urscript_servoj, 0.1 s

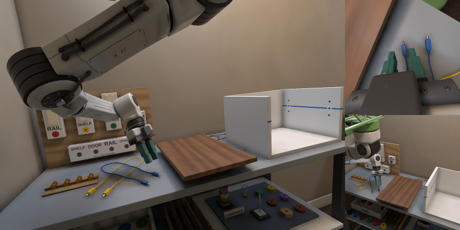R joints -86 66 114 104 -81 -88 123, 580 105 67, -35 -23 -91, -55 84 0, 26. Torso joints 556. Base. Camera -5 231 305, 92 -36 -14, -37 -92 -10
servoj([-1.4967, 1.1501, 1.9895, 1.8150, -1.4211, -1.5324, 2.1415])
rq_move(184)
set_torso([0.556])
set_base([0.000, 0.000, 0.0000])

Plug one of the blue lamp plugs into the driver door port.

servoj([-1.4983, 1.1475, 1.9925, 1.8120, -1.4179, -1.5296, 2.1430])
set_base([0.000, 0.000, 0.0001])
